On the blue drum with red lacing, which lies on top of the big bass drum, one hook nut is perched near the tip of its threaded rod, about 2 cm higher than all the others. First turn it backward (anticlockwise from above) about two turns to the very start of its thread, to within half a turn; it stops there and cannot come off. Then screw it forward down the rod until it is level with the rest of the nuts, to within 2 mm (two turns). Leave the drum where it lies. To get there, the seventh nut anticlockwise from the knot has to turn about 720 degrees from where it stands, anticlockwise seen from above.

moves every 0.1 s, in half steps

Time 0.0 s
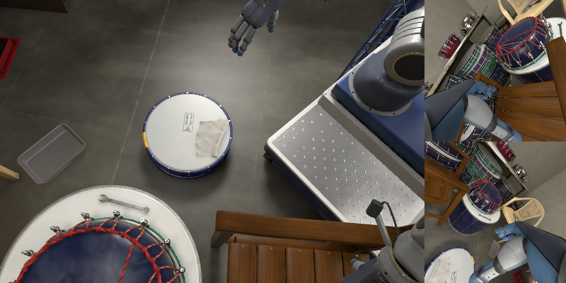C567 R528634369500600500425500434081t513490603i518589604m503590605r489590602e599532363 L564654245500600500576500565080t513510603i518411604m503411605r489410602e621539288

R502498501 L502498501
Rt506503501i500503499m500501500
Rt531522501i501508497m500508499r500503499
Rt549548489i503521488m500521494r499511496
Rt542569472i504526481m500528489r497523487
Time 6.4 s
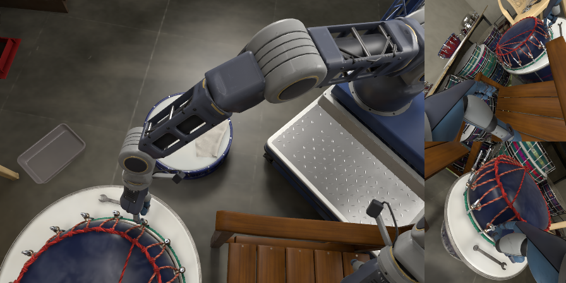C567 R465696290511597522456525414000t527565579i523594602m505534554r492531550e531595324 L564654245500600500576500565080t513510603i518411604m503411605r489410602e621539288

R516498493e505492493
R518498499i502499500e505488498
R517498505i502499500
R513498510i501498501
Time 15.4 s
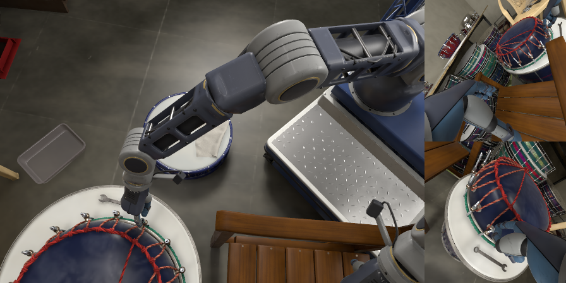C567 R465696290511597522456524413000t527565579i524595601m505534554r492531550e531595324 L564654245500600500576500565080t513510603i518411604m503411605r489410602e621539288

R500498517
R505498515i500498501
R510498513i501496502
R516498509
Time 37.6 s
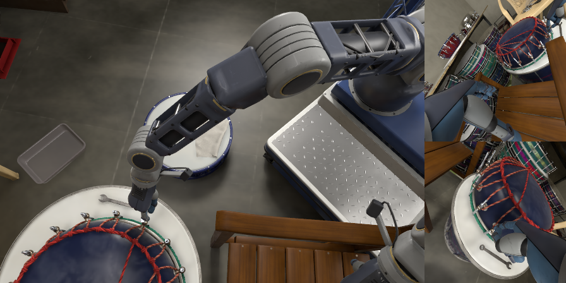C567 R469697292511597521456524413000t527565579i524590603m505534554r492531550e531593325 L564654245500600500576500565080t513510603i518411604m503411605r489410602e621539288

R496496488
R492498488
R488500493i499501500
R486498498
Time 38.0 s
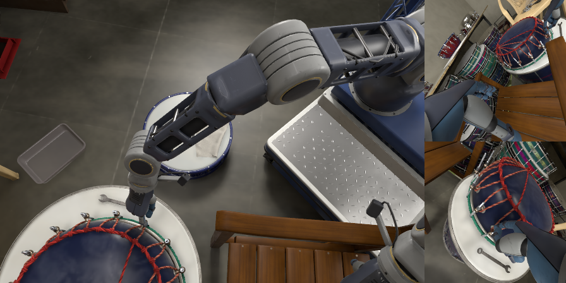C567 R468697290511597522456524413000t527565579i526592602m505534554r492531550e531595323 L564654245500600500576500565080t513510603i518411604m503411605r489410602e621539288

R485498505i498502500
R487498510
R492498514i498499500
R500498517i499499500
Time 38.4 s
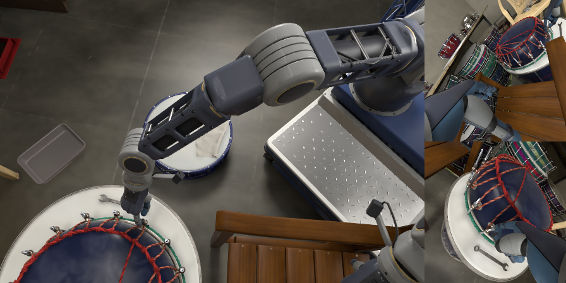C567 R465697291511597522456524413000t527565579i524595601m505534554r492531550e530597324 L564654245500600500576500565080t513510603i518411604m503411605r489410602e621539288

R503498514i499498501
Ri500496501
Ri501496501
Ri501497501
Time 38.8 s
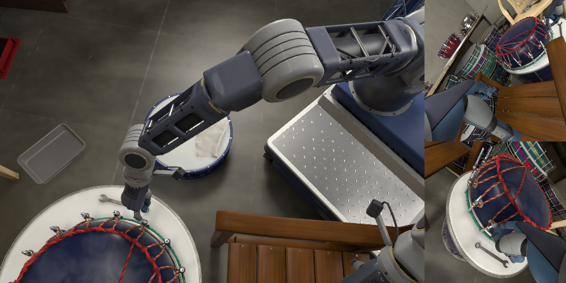C567 R465697293511597522456524414000t527565579i523591602m505534554r492531550e530596325 L564654245500600500576500565080t513510603i518411604m503411605r489410602e621539288

Ri501498501
R504498502
R509498506i502500500
R515498506
R518498503i502501500
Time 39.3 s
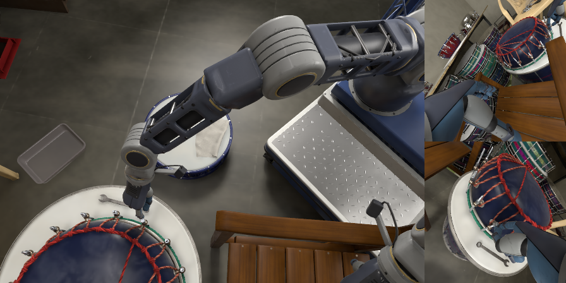C567 R466697294511597522456524414000t527565579i523590603m505534554r492531550e530595326 L564654245500600500576500565080t513510603i518411604m503411605r489410602e621539288

R517498496i502502499
R512496492
R509498489i501503499
R503498486
